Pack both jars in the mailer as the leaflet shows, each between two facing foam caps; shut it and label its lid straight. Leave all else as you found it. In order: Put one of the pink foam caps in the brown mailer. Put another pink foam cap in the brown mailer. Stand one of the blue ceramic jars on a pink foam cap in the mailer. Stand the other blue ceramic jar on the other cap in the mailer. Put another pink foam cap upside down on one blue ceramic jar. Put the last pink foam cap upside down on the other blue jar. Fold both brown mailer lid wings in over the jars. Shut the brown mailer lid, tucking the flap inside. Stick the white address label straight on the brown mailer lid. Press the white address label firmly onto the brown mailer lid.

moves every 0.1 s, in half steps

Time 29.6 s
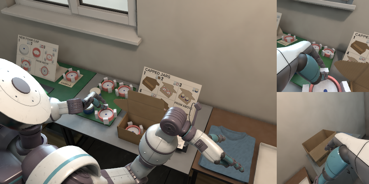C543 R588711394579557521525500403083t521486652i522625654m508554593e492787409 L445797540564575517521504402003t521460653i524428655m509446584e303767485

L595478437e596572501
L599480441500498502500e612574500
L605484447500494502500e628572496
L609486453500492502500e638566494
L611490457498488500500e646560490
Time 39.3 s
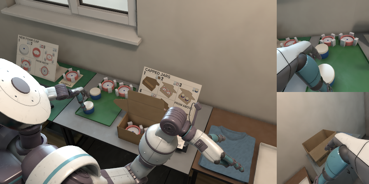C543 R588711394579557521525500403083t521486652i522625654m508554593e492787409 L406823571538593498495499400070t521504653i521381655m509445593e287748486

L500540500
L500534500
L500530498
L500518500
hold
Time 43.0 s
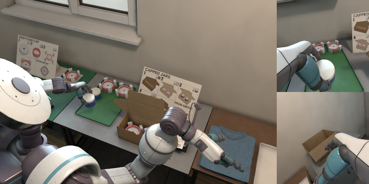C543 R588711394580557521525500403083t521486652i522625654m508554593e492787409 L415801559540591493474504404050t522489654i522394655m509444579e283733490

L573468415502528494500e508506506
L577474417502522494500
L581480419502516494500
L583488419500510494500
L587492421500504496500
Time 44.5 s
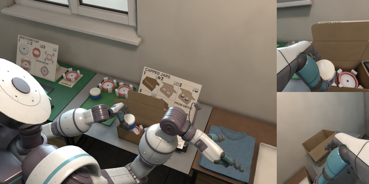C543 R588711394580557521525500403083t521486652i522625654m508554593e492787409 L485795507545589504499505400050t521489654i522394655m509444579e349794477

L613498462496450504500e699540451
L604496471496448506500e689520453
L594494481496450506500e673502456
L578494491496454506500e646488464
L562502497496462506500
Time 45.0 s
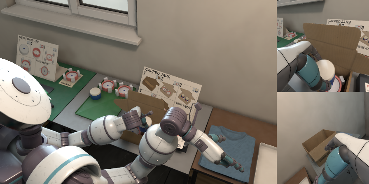C543 R588712394579557520525500403083t521486652i522625654m508554593e492787409 L508795502538591517540501408050t521489654i522394655m509444579e393798465

L544504503498470504500
L528508504500480504500
L512508502500490502500
hold
hold
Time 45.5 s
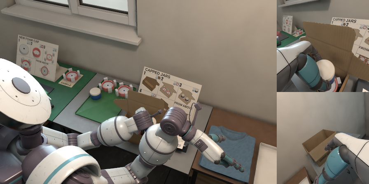C543 R588711394579557521525500403083t521486652i522625654m508554593e492787409 L513796503534592521551501414050t521489654i522394655m509444579e406796462

hold
hold
L502512504
L504526508
L504540510
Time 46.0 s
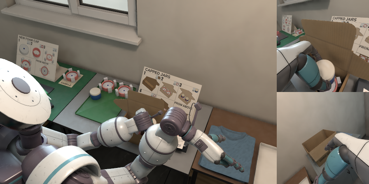C543 R588711394579557521525500403083t521486652i522625654m508554593e492787409 L514799504534592521551501414050t521489654i522394655m509444579e405797461

L504546508498500500500
L502558506e486510492
L500564502e482510492
L498564500e480512490
L498556500t502482499i501517499e484510488
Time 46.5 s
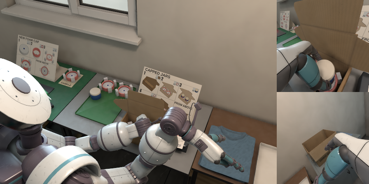C543 R588711394579557521525500403083t521486652i522625654m508554593e492787409 L514814505533592520551500414050t522489654i522394655m509444579e402799459

L498544500e488508490
L500532500e492506492
L500522500e496504494
L500522498e496504496
L500520500
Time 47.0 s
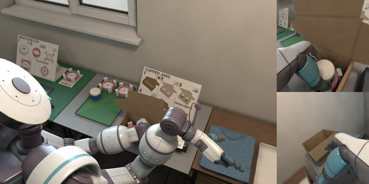C543 R588711394579557521525500403083t521486652i522625654m508554593e492787409 L514822505533592520551500414050t522489654i521394655m509444579e399801457

L500518500
L500510504
L502502506
L502498508
L502498508
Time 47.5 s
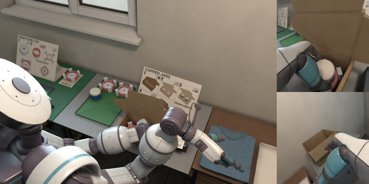C543 R588711394579557521525500403083t521486652i522625654m508554593e492787409 L514824506534592520551500414050t522489654i521394655m509444579e399801457

hold
Lt500487499i501513500
Lt500496500i500504500
Lt500501500i500499500
hold
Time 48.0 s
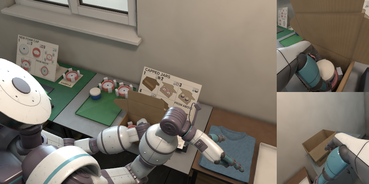C543 R588711394579557521525500403083t521486652i522625654m508554593e492787409 L514824506534592520551500414052t522491654i521392655m509444579e399801457

L500500500i500499500
Lt500501500
Lt500503500i500497500
Lt500507500i500494500m500501504
Lm500500507
Lm500500507
L500498500m500500507
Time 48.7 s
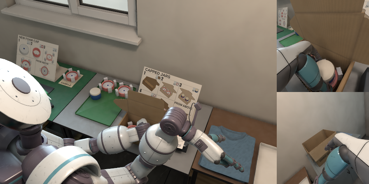C543 R588711394579557521525500403083t521486652i522625654m508554593e492787409 L514824506534592520551500414062t522498654i521386655m509445586e399801457

L500486500m500501506
L500472500m500501505
L500458500t499500500
L500450500e514488514
L500436500m500500501e518486518
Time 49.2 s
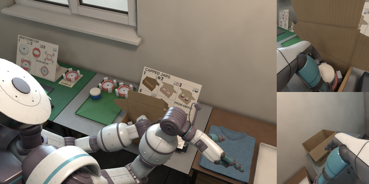C543 R588711393579557521525500403083t521486652i522625654m508554593e492787409 L514815506534592520551500414062t521499654i521386655m509446592e401800458

L502424500e522484520
L498424494500500502500e524486516
L498428492e522484514
L496446490e516488508
L496464492e512492506
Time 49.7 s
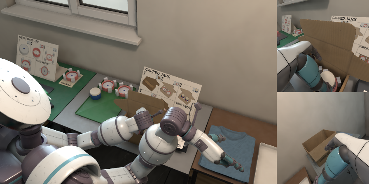C543 R588711393580557521525500403083t521486652i522625654m508554593e492787409 L514798505533592520551501414062t521499654i521386655m509446593e405796462

L498484496
L500494500
hold
L500500500
hold
L498492496
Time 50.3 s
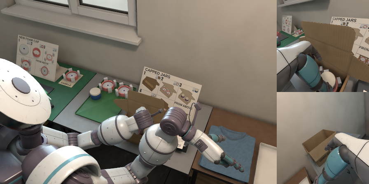C543 R588711394579557521525500403083t521486652i522625654m508554593e492787409 L514797505533592520551501414062t521499654i521386655m509446593e406796462

L496480492
L486472494502502498500t500505500i500494500
L466476500504506496500
L440484511510514494500
L418490523514518490500
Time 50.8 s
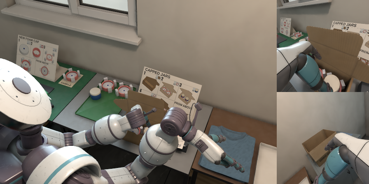C543 R588712393579557521525500403083t521486652i522625654m508554593e492787409 L505791505537590523545504411070t521504654i521380655m509446593e399797464

L402494533518522490500
L394500537520522492500e338508534
L391502541522524494500e327494538
L391504543522524496500e326480536
L393506545520522500500e330468532
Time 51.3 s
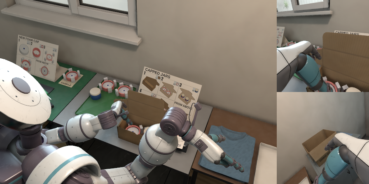C543 R588712394579557521525500403083t521486652i522625654m508554593e492787409 L479791515547583530527519405070t521504654i521380655m509446593e359798472

L397506547520522504500e338452534
L401508553520522510500e348438536
L403512559518520516500e358426536
L409510565516520522500e373416540
L415512571514520528500e391408545
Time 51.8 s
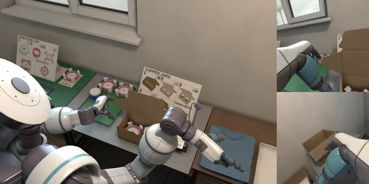C543 R588711393579557521525500403083t521486652i522625654m508554593e492787409 L454793530542584535505536407070t521504654i521380655m509446593e322782482

L423518577510522534500e413404551
L433516587503522540500e437404555
L445516595497522544500e461408559
L455518601491522544500e481416558
L461522603485524542500
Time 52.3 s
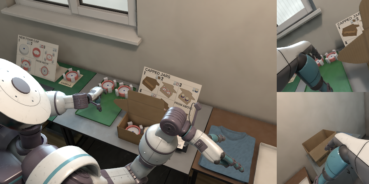C543 R588711394579557521525500403083t521486652i522625654m508554593e492787409 L439799553515595529474532409070t521504654i521380655m509446593e308759496

L467520608481524540500
L469520610482524534500
L469520610482526528500
L467520608482526522500
L463520608484528516500
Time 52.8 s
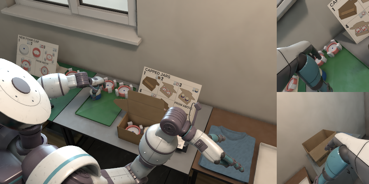C543 R588711394579557521525500403083t521486652i522625654m508554593e492787409 L429804580493599512449507415070t521504654i521380655m509446593e311747506

L457524603486528508500
L451526601488528504500
L451526593492526500500e506476516
L453526579494524496500
L461524559496520494500
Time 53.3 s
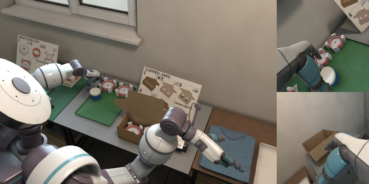C543 R588711394579557521525500403083t521486652i522625654m508554593e492787409 L417811603493600505430499429070t521504654i521380655m509446593e314740511

L475524538498514494500
L488518520500508496500
L494512506
hold
hold
